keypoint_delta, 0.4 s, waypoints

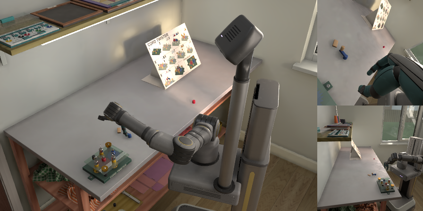R -131 965 1200, 4 100 2, 46 -4 89, 17, tips 13 19 104, 13 60 105, 6 36 62. Base. Camera 1110, 0 57 82, 100 0 0

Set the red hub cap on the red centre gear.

R600500629497500496501500504t500500500i500500500m500500500 B500500500
